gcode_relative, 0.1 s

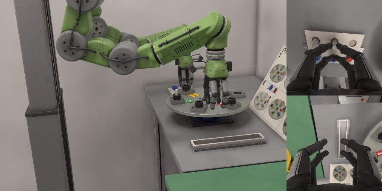R 475 -283 183, 0 0 -100, -1 100 0, 34, tips 19 -25 146, 18 25 146, -18 24 147, -18 -25 147. L 511 359 52, 0 0 -100, 6 -100 0, 7, tips 18 11 147, 18 -12 147, -18 -6 146, -18 6 146. Base. Camera 111 -1532 645, 9 94 -31, 99 -12 -6

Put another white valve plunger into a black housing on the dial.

T2 G91 G1 X-0.3 Y-3.2 Z9.5 A0.0 B0.0 C0.0 S0.0
T2 M100 (index) 0.0 0.9 0.0
